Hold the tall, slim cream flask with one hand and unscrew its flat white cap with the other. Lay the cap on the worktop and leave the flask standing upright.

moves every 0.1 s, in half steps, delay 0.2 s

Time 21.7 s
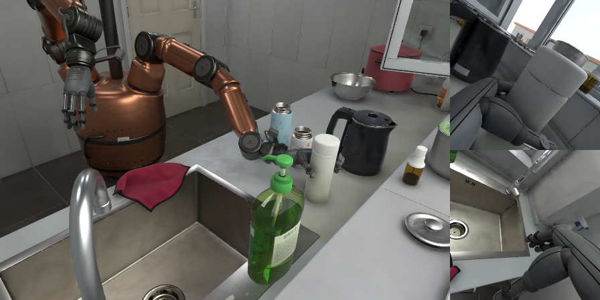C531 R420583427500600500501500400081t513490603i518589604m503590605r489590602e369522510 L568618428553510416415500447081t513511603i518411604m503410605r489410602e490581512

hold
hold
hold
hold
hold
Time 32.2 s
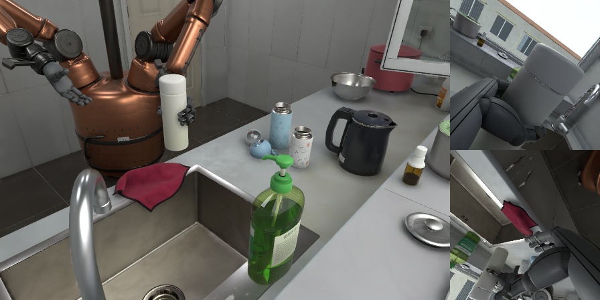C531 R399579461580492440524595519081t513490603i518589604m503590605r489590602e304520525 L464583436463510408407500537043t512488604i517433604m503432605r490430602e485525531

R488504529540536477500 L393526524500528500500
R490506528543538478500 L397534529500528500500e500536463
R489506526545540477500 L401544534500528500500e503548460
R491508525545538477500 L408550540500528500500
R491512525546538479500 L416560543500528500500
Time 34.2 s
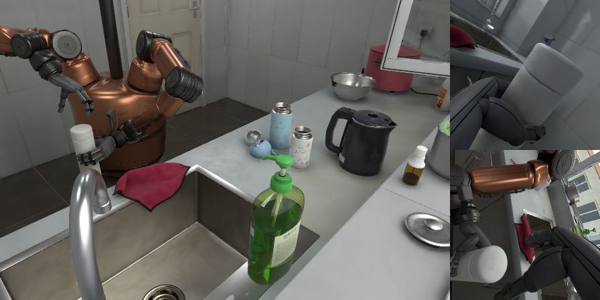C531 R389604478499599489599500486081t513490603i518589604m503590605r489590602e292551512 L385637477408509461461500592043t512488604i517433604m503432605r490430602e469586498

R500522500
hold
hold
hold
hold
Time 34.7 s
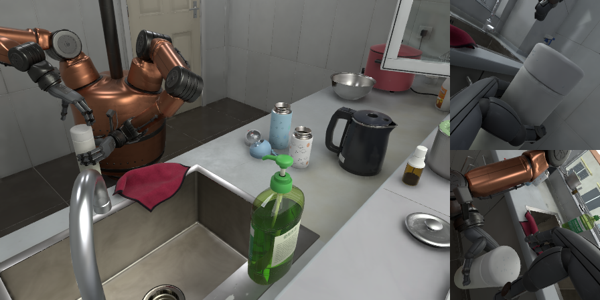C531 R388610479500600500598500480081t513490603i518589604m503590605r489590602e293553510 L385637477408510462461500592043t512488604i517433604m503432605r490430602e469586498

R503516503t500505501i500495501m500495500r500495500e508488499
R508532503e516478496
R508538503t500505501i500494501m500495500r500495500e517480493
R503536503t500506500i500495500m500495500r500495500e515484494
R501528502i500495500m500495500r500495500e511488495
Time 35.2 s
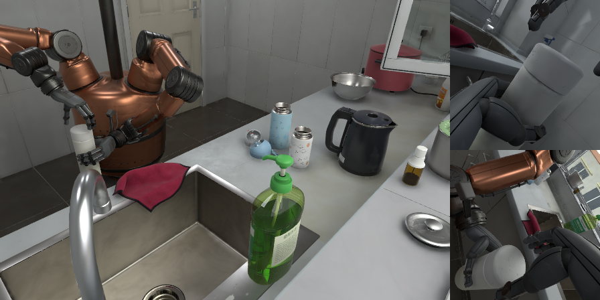C531 R389615479500600500598500480078t513494604i518584605m503585605r490585602e295550510 L385637477408510462461500592043t512488604i517433604m503432605r490430602e469586498

R501518502t500505500i500496500m500495500r500495500e507494497
Rt500505500i500496500m500495500r500495500e504498498
Rt500506500i500496500m500495500r500495500
Rt500501500i500496500m500495500r500495500 L500498500499500498500
R500500500t500499500i500496500m500495500r500495500
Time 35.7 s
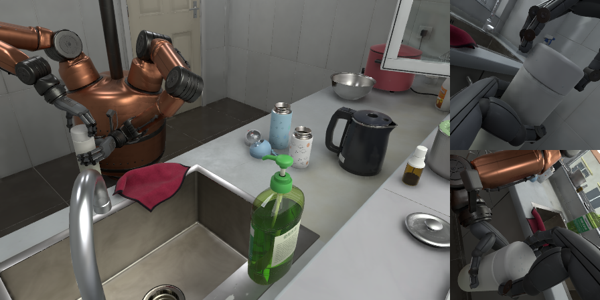C531 R390620479500600500598500480064t513501604i518577606m503578605r490577602e298548509 L385637477408510462461500592043t512488604i517433604m503432605r490430602e469586498

Ri500501500m500495500r500495500
R500500500500498500500m500495500r500495500
R500498500500488500500t500510501i500496500m500499500
R500498500500478500500t501527498i500485499m500495499
R500500500500466500500t502542492i500477497m500490498 L498498501
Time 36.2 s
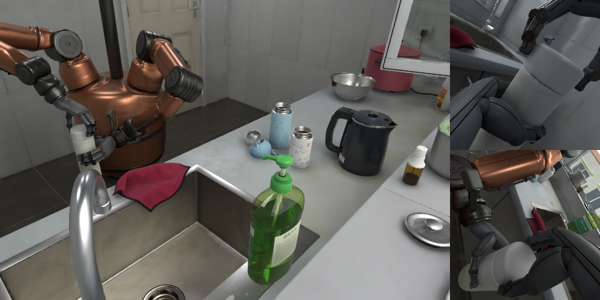C531 R390620479500600500598500482062t513500604i518575605m503572605r490570602e298548509 L385637477408510461461500592043t512488604i517433604m503432605r490430602e469586498

R500500500500456500500t501544489i499476496m501486497 L496500500
R500498500498442501500t498544489i499474496m501484497r500498500 L493500499
R500498500498428501500 L493498499t504463488m500511496r500508499
R500498500499412503500t495542488i501473495r500498500e547564457 L493498499i500522496r500508499
R500498500499398503500t490543488m503486497
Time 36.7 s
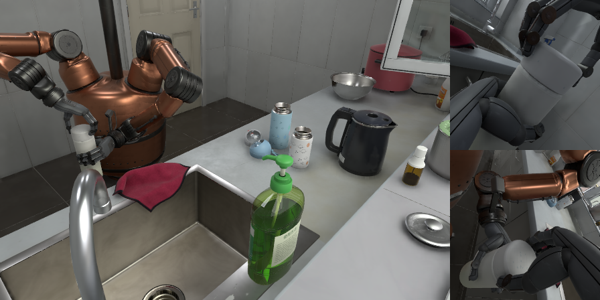C531 R389620479500600500597500523055t520505605i516573605m501572605r490568602e297561505 L384637476409510461460500592037t512485603i517434604m504438604r490433602e469587498

R501500502498392501500t487542488 L497500499
R503500503498390501500e590514457
R504498500499392503500t494544488i499474496r500494499
R504498500499394503500
R504498500496392502500e590452478
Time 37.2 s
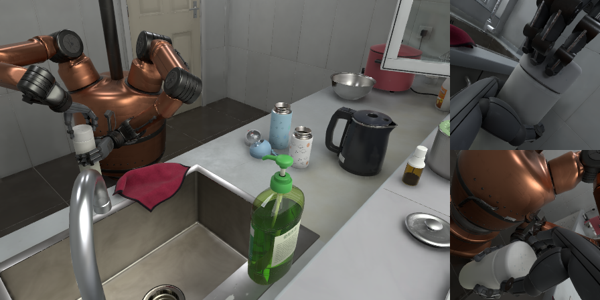C531 R389620479501600500538499592056t512504605i519572605m504572605r490568602e315572493 L384638476409509461461500592036t513485603i517435603m504438604r490434602e469587497

R505500502496392502500t500544488i498476496e587416491
R505500502496392502500e585404502
R505502502498392501500e581410513 L494500502501500497500
R505498502498394501500e569414522
R503498503497392499500e556420527
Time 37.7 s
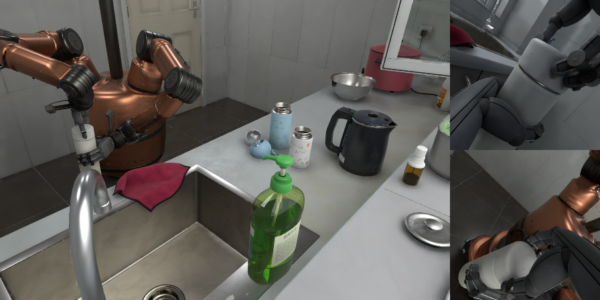C531 R389620479500600501443499582056t511504605i519572605m504573605r489567602e338558489 L384638476408509461461500592036t512485603i517435603m504438604r490434602e469587498

R503498503497394499500
R504498500497392499500t501543489i498475496m501484497r501494499
R504498500497392499500
R505498502497392499500
R503498503497392499500
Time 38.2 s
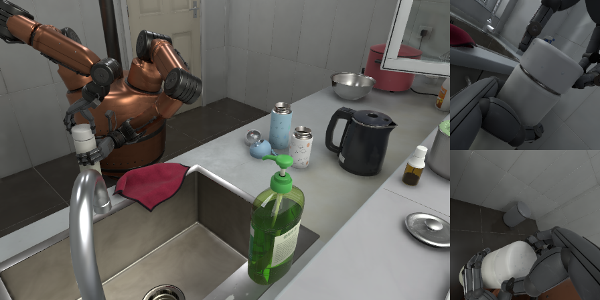C531 R389620479499600501400499496056t511505605i518572605m504573605r489568602e349541494 L384638476408509461461500592036t511485603i517435603m504438604r490433602e468588498

R503498503498390496500 Lt506464488i500520497r499507499
R503498503499390498500e437470521
R503498503499392498500
R503498503499392498500t503543489
R504496505499392498500e414480537
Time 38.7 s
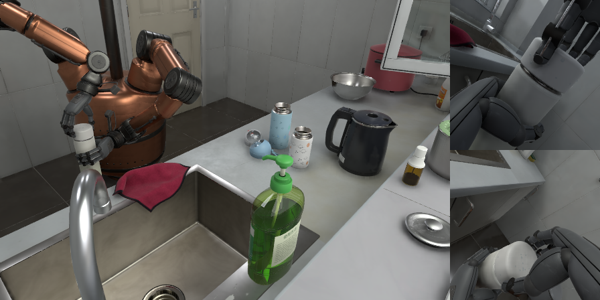C531 R389619479499600500449500414056t511505605i518572605m504573605r489568602e339532499 L384638476408509461461500592036t512485603i518435603m504438604r490434602e468587497

R502496506499392498500
R500498504498392501500
R502498504498394501500e439484542
R502500504500400500500
R501500502500424500500t505544489m500484497
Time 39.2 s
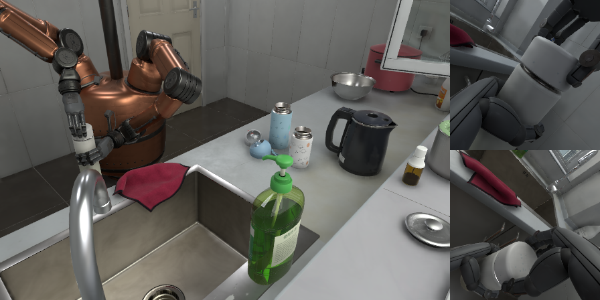C531 R389619479499600500546500411056t511504604i518572605m504573605r489568602e318527509 L384637476408509461461500592036t512485603i518435603m504438604r489434602e468587497

R503498503500452500500 Lt506465489r500508499
R504500505500464500500
R504502505502466499500
R503500503501468497500 L497496499
R505498502499468498500
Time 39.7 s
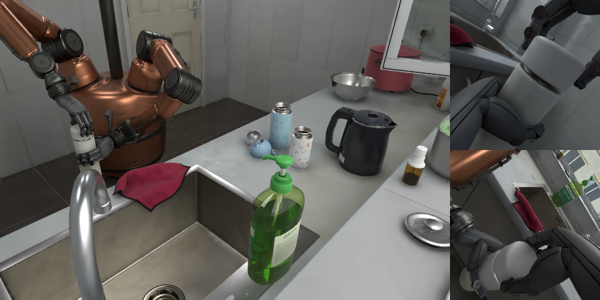C531 R389619479499600500586500449056t512504605i518572605m503573605r489567602e318519516 L384638476408509461461500592036t513485603i518435603m504438604r489434602e468587497

R505500502500454500500
R505500502500426500500
R503500503500404500500
R502502504501394502500
R502502504501394502500
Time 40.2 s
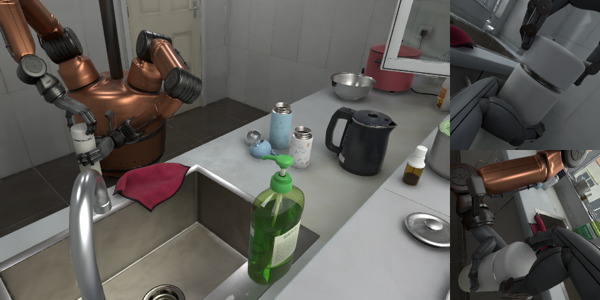C531 R389619478500600499600500498056t513503605i518571605m503571605r489566602e336512517 L384637476409509461461500592036t513485603i518435603m504438604r489434602e468587498

R502502504500394500500
R502502504502392499500t501545488r501497500
R503502503500394500500
R505500502500394500500
R506498504500394500500e560528484
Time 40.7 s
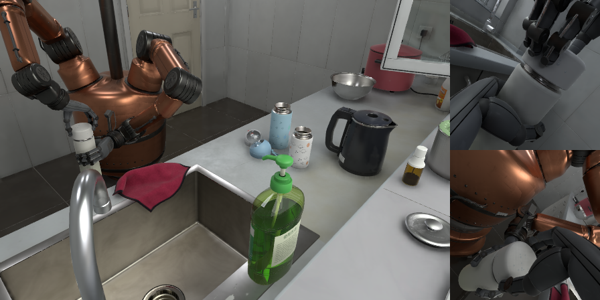C531 R389618479500600500555500583056t514503605i518571605m503571605r489566602e346522506 L384638476408509461461500592036t513485603i518435603m504438604r489434602e468587497

R506498504500398500500
R506496504500410500500
R505494502500424500500t498545488r501498500e526508500 Lt503464489r500508498
R505494502500444500500e507506497
R505490502500464500500e497504497
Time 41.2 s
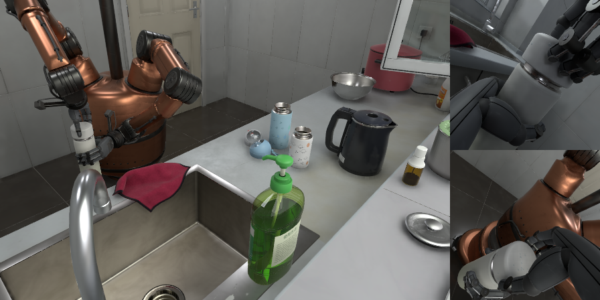C531 R389617479500600500468500595056t515503605i518571605m503571605r490566602e359528502 L384637476408509461461500592036t514485603i518435603m504438604r489434602e468587497

R505486502e491498499
R506484504e492496501
R506486504e494496502
R503492501m501485497r501494499
hold
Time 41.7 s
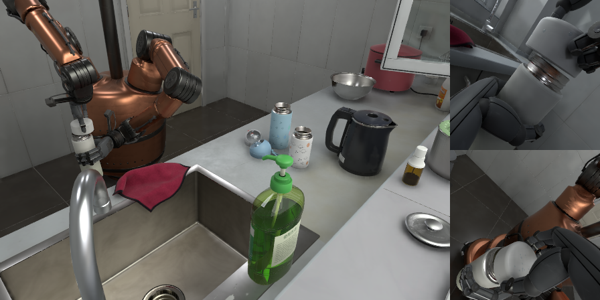C531 R389614479500600501448499585056t512504605i518571605m503572605r490567602e359529502 L383637476408509461461500592036t513485603i518435604m503438604r489435601e468587497

hold
R501500502
hold
hold
R500492500498508501500
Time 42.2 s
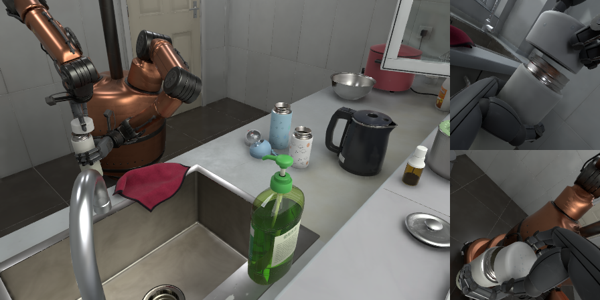C531 R390614479500600501448499586056t511504604i518571605m503572605r490567602e358529502 L383637476408510461461500592036t513485603i518435604m503438604r489435601e468587497

R500482500500516500500 L504498498
R498472501500520500500t503544489 L517496484
R499464503500522500500 L534492467
R501462502500524500500 L552480448
R500464500500526500500t504544489 L563466433
